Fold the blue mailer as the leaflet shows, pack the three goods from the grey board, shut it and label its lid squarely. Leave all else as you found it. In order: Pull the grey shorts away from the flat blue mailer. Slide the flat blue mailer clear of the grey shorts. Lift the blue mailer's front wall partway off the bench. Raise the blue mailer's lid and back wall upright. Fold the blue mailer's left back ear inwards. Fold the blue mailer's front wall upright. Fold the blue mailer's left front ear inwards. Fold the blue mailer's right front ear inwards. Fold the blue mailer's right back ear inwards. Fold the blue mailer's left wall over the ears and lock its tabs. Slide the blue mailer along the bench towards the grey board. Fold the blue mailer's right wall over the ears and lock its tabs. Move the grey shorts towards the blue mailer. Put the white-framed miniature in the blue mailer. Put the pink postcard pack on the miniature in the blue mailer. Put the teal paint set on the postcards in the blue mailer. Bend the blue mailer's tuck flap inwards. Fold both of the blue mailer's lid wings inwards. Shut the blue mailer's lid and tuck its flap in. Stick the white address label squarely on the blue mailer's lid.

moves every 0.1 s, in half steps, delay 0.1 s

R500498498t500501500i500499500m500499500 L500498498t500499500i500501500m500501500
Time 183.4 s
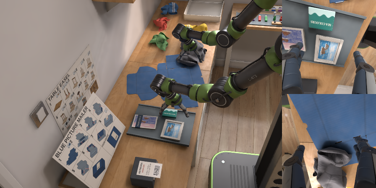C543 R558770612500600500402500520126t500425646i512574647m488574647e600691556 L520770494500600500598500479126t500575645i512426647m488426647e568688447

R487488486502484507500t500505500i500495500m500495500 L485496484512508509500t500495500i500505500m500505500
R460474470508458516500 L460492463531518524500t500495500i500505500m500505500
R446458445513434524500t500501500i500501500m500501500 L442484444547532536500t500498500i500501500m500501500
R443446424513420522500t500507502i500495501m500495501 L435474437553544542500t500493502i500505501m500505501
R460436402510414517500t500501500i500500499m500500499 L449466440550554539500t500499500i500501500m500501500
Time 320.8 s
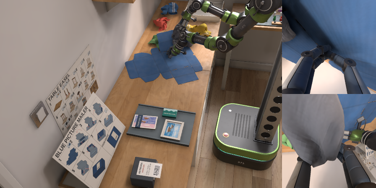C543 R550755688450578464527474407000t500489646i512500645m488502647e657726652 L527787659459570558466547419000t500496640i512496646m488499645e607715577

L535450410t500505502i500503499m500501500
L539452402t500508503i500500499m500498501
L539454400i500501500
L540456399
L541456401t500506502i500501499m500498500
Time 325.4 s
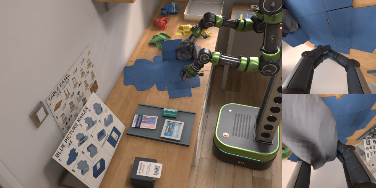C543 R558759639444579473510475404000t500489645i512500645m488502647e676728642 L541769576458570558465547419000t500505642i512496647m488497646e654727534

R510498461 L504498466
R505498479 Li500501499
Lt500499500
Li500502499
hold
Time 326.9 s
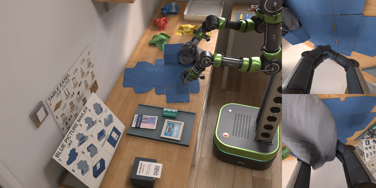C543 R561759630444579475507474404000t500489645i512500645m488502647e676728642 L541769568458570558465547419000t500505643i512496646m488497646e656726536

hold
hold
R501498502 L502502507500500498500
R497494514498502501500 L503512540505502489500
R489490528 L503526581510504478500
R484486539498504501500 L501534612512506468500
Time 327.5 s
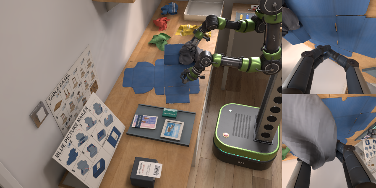C543 R561758630443579475507474404000t500489645i512500645m488502647e676728642 L542770570459570558466547419000t500504643i512496646m488497646e655727535

R481486545498506500500 L502540626513506464500
R482486547498506500500 L503540630513506462500
R481486545498506500500 L505540631513506462500t500499500
R483486537 L505538631513508464500
R481486528498504500500 L507538629512506468500
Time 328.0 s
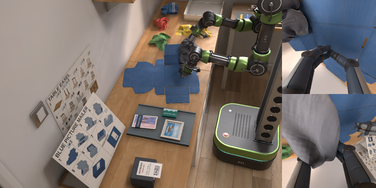C543 R557756639442578475504472404000t500489645i512500645m488502647e673728642 L542778595479572566476561425000t500504643i512496646m488497647e638728538

R481488520 L509538630510504478500
R480488514 L512538627
L509534603
R495494503 L508532574
L506528543
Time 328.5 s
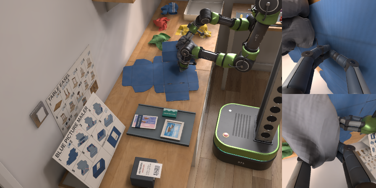C543 R553754643442578476502471404000t500489645i512500645m488502647e669728642 L544786621491571570484568429000t500504643i512496646m488497647e624727547

R500496498 L506528518t500499500
L502528507
L502530500t500492497i500508497m500508497
L502530500t500486492i500514493m500515493
L502528500t500483490i500517491m500518491
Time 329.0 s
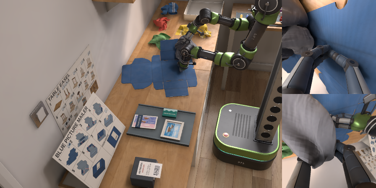C543 R552754644442578476502472404000t500489645i512500645m488502647e668728642 L545792626491571570484569429000t500502642i512496647m488496647e622727550

L502528499t500488493i500514493m500514493
Lt500493497i500512495m500510495
Lt500498499i500509497m500506497
Lt500501502i500506499m500503499
L504524501t500502502
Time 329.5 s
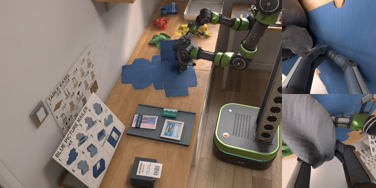C543 R553754643442578476502472404000t500489645i512500645m488502647e668728642 L544792626491570571484570430000t500499641i512493646m488497646e621726550

hold
hold
R494500517500498500500
R490502533500496502500
R485502546498494501500
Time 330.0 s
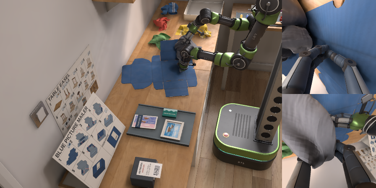C543 R552754644442578476502472404000t500489645i512500645m488502647e668728642 L544792626491570571484569430000t500498642i512492646m488496647e621727550

R484502548498492500500
R484502550498492500500 L503520503
R484504550498492500500 L503516503
R483504551498494500500 L503508503
R486502550498494500500 L503500505
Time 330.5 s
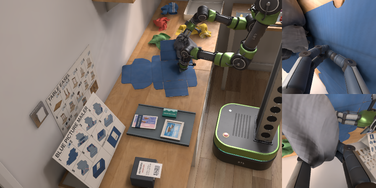C543 R550754653443577472507470405000t500489645i512500645m488502647e665728643 L544792626492570571484569430000t500498642i512492646m488496647e621727550

R489500534 L501498515
L495498528498498501500
R501498506 L491498537500496500500
L489500543500496500500
L489500545500494500500t500502501i500504498m500503498
